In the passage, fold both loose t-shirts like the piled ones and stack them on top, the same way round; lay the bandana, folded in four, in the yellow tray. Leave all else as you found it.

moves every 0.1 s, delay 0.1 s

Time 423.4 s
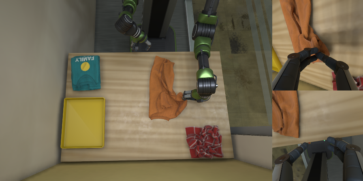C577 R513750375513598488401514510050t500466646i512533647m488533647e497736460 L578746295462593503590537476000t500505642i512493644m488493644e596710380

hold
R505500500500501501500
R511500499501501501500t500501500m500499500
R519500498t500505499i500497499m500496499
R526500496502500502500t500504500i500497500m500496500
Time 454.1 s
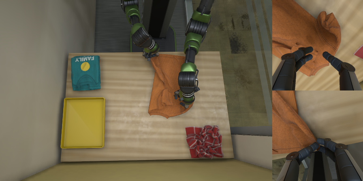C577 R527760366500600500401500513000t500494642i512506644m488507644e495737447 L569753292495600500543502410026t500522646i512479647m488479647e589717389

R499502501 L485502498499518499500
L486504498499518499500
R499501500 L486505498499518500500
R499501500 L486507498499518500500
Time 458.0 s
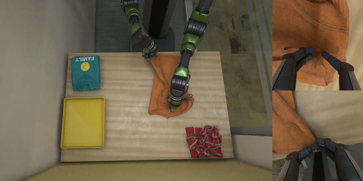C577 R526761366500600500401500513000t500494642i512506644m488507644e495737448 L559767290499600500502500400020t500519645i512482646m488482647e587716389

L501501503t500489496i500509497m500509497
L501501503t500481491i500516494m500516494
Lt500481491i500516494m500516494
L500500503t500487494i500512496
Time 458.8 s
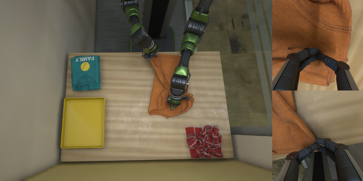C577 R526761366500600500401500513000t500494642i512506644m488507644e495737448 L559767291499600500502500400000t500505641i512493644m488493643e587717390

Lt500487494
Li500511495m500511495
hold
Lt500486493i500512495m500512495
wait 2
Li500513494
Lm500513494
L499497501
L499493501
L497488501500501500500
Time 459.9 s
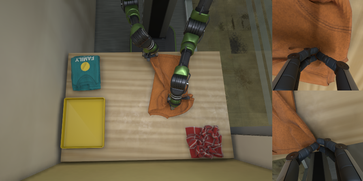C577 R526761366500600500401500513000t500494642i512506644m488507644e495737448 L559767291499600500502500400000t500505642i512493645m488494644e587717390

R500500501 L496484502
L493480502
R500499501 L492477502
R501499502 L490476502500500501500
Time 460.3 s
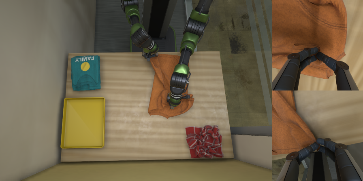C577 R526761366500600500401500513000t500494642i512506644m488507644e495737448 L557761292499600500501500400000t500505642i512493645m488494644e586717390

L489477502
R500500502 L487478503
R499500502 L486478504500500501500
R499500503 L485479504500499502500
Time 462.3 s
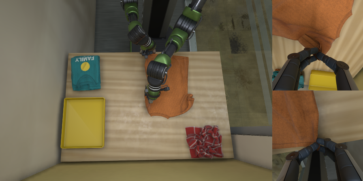C577 R522761370500600500400500509000t500494642i512506644m488507644e495737452 L521736296488599500508501400000t500505642i512493645m488494644e570705385

R489504499500498501500 L475509500499500504500
R489504499500498500500 L476510500499500504500
R489504500 L477510499499500504500
R487504500500499500500 L478513500500500504500
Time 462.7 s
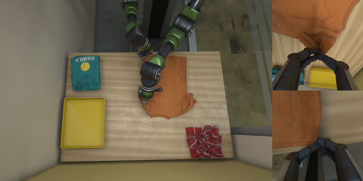C577 R518762370500600500400500506000t500494642i512506644m488507644e495737451 L512739296483599500508501400000t500505642i512493645m488494644e566703384

R486504500 L479515500500500504500
R484505500500499501500 L479516500500500504500
R484504500 L480516500499500504500
R483504500500499500500 L480517500499500504500
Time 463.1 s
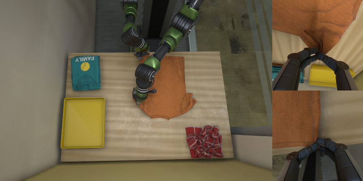C577 R513763369500600500400500505000t500494642i512506644m488507644e496737451 L503745295479598500508502400000t500505642i512493645m488494644e563700384

R483503500500499500500 L480517500500500504500
R484503500500498500500 L482515499500500504500
R485502500 L484514499
R488502500 L488511500
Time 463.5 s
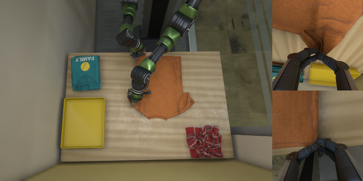C577 R506764369500600500400500503000t500494642i512506644m488507644e496737451 L496751295474597500508502400000t500505642i512493645m488494644e560696382

R491501500500499501500 L492508500500500502500
R495501501 L496505501
hold
hold
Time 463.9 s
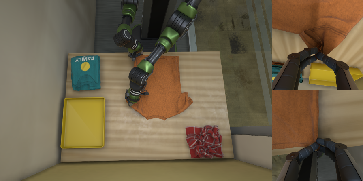C577 R503764369499600500400499502000t500494642i512506644m488507644e496737450 L493753294472596500508502400000t500505642i512493645m488494644e559694381

hold
hold
hold
R502500500
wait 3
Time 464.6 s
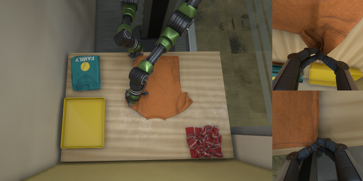C577 R504764369499600500400499502000t500494642i512506644m488507644e496737450 L493753295472596500508502400000t500505642i512493645m488494644e559694382

hold
hold
R501500501 L502497500499500499500
R502498501500501499500 L503494500
R504496501500502499500 L506490500500500498500
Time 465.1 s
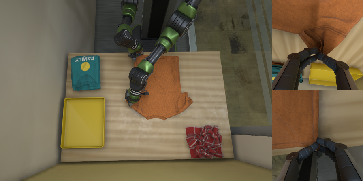C577 R504764369500600500400500502000t500494642i512506644m488507644e496737450 L494752294473596499508501400000t500505642i512493645m488494644e559694382

R506495501 L509487500500501497500
R508494501499502500500 L512484500500501496500
R509494501 L514484500500501496500
R510493501 L517484500500500497500
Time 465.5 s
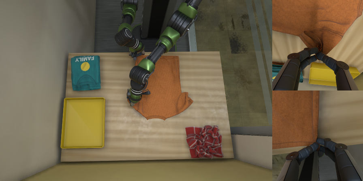C577 R506762369500600500400500505000t500494642i512506644m488507644e496737450 L497748294477597500507501400000t500505642i512493645m488494644e559695382

R511494500 L519486500500500497500
R512494500 L521487500500500496500
R512495500 L521488499500500496500
R512496501 L522490499500500496500
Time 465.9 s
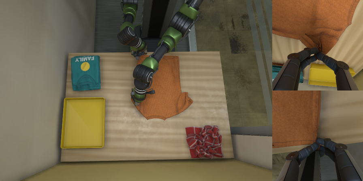C577 R510759369500600500400500505000t500494642i512506644m488507644e496737449 L504742294482598500507501400000t500505642i512493645m488494644e562698382

R511497501 L523492499500500497500
R512498501500500499500 L524496500500500497500
R512500501 L523499499500500497500
R513501501500500498500 L523503499500500496500
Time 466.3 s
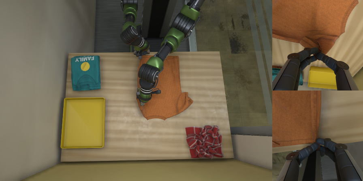C577 R514758369501600500400501505000t500494642i512506644m488507644e496737449 L512740293485599499507501400000t500505642i512493645m488494644e565700382

R512502501500500497500 L523504499500500496500
R512502501500500497500 L524506499500500496500
R511502500500500497500 L524507499500500496500
R511503500500500497500 L523509499500500496500
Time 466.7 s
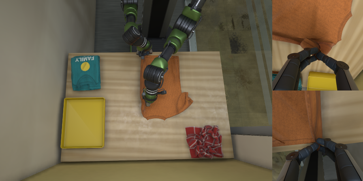C577 R518759369504600500400504505000t500494642i512506644m488507644e495737449 L520741293490599500507500400000t500505642i512493645m488494644e568703383

R510503500500500496500 L521509499500500497500
R509504501500500496500 L520511499500500497500
R508504501 L520513499
R508505501499500497500 L519515499500500497500
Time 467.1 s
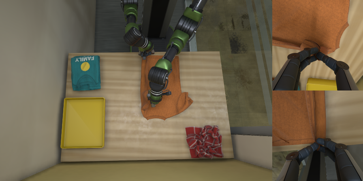C577 R522760369508600500400508505000t500494642i512506644m488507644e495737450 L529746292494600500507500400000t500505642i512493645m488494644e572706384

R508505501499500496500 L519516499
R507505501500500496500 L518517500500500497500
R506505500500500497500 L517518500
R505505500500500497500 L515518500499500498500
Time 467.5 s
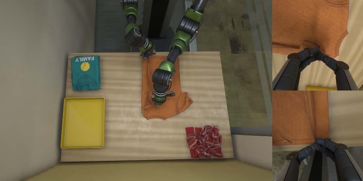C577 R524761369512599500401512505000t500494642i512506644m488507644e495737451 L534751292497600500507500400000t500505642i512493645m488494644e574708385

R505505500500500497500 L515519500499500498500
R504504501500500497500 L513518500500500498500
R503504501500500497500 L511516500500500498500
R502503501 L508513500
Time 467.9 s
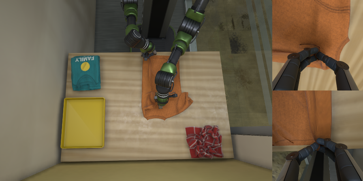C577 R526763369516599500401516505000t500494642i512506644m488507644e495737452 L540758291499600500507500400000t500505642i512493645m488494644e577711386

R502503501499500498500 L506510500
hold
L502503501500500499500
hold
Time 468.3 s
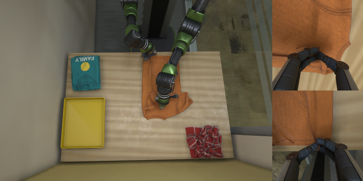C577 R526764369518598499402518505000t500494642i512506644m488507644e495737452 L541760291500600500507500400000t500505642i512493645m488494644e578711386

hold
hold
L501500501
L503501500
R501501501501500499500 L505503499
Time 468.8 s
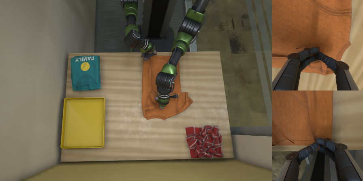C577 R526764369518598499402518505000t500494642i512506644m488507644e495737452 L542760291501600500507500400000t500505642i512493645m488494644e577711386

R502502501501500498500 L506505499500500501500
R503503500500501497500 L506506499
R503503500500501496500 L507507498
R502503501500500496500 L506507498
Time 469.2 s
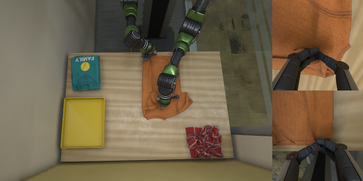C577 R527764368521598500402521506000t500494642i512506644m488507644e495737453 L544762290500600500507500400000t500505642i512493645m488494644e579711386

R502502501500500496500 L505507499
R502502501 L503506500
R501502500500500498500 L502505501
L501503501
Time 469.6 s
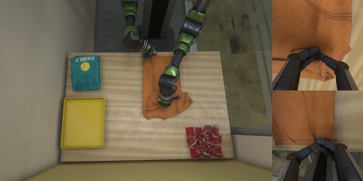C577 R528765369525597500403525506000t500494642i512506644m488507644e495737453 L545764290500600500507500400000t500505642i512493645m488494644e579712386

R500501500499500499500
R501501501
hold
hold
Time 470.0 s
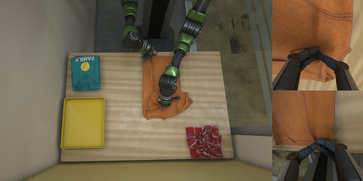C577 R528765368526597500404526506000t500494642i512506644m488507644e495737453 L545765290500600500507500400000t500505642i512493645m488494644e579712386

hold
Rt500513493i500488494
Rt500512494i500489495m500490495
R500500501t500508497i500493497m500493497 L501501500t500491496i500509497m500508497
Rt500497501i500502500m500502500 Lt500502501i500499500m500499500
R501500501500499500500t500491503i500508502m500507502 L501500500t500509504i500493502m500493502
Rt500488504i500510502m500509502 Lt500512504i500491502m500491502
R502500501t500489503i500510502m500509502 Lt500512503i500491502m500490502
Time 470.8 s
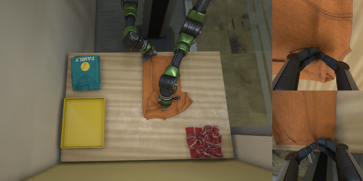C577 R528765369526597500403526505004t500489644i512510645m488510645e495737453 L545765290500600500507500400003t500510644i512490646m488490646e579712386

R502499501 L500498501t500506501i500495501m500495501
R505496501i500503500 L501491501500499500500t500504500i500496500m500496500
R507493501500500501500 L501483501500497500500i500497500m500497500
R511490500500500503500 L502478501500495500500
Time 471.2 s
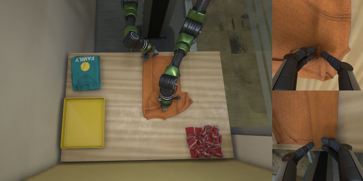C577 R529764369526597500403526505019t500481646i512517647m488517647e495737453 L545763290500600500508500400019t500519646i512483647m488483647e579712386

R514488500500500504500 L504477501500493500500
R516489500500500505500 L510482501500492500500
R516490501500500504500 L516488502500491500500
R515491501500499504500 L524493503500489501500
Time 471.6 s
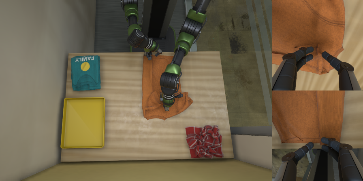C577 R534760368521598500402521505019t500481646i512518646m488518647e495737451 L547755290500600500516500401021t500520646i512481647m488481647e579711386

R515491501500499504500 L530495503500488501500
R515492501500498504500 L536496503501486501500
R516493500500498505500 L539496503501486501500t500499500i500501500m500501500
R516495500500499505500 L541497503501485501500
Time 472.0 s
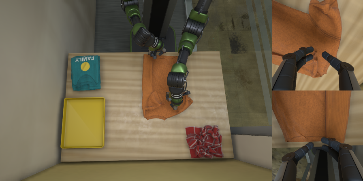C577 R539757368516599500401515503020t500481646i512518646m488518647e495737447 L558753291498600500531500405022t500520646i512481647m488481647e583713387

R517496500500499504500 L540498503500485501500
R517497501500499504500 L538499502500485501500
R519499501500499504500 L535501502500486501500
R520501501500500504500 L532503501501485501500
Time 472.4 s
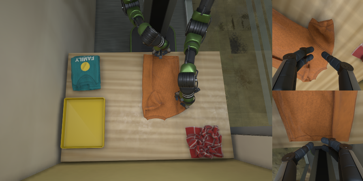C577 R545755368510600501400510502020t500481646i512518646m488518647e496737443 L572753291497600500549501413020t500519646i512482647m488482647e589716388

R522501500500500504500 L531506501501485501500
R523502500500500504500 L530510501501485501500
R524503500499500504500 L530513501501485501500
R524504500499500503500 L527515501501486501500
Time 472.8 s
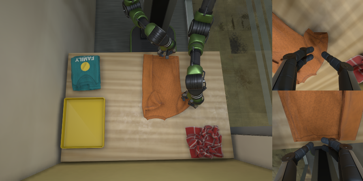C577 R553755368504600501400504502020t500481646i512518646m488518647e498737439 L584755292495600500564503423020t500519646i512482647m488482647e593717388

R521505501500500503500 L523514501501487501500
R517504500500500502500 L518512501500490501500
R512503500 L513509500500493501500
R507502501 L507506500500496500500
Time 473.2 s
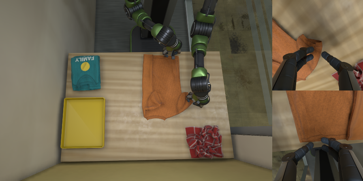C577 R560757368500600500400500502020t500481646i512518646m488518647e501737435 L592760292493600500575505434020t500519646i512482647m488482647e596717387

R503501501
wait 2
L500500501
R500501501500500501500
L500501501i500501500m500501500
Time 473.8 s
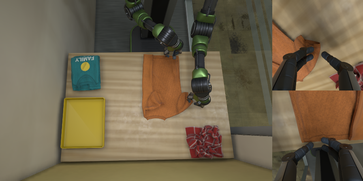C577 R561757368501600500400501502020t500481646i512518646m488518647e501737435 L593760291493600500576505436020t500519646i512482647m488482647e597717387

L500503501
L500505502t500499500
L500507502
L500509502t500499500i500501500m500501500
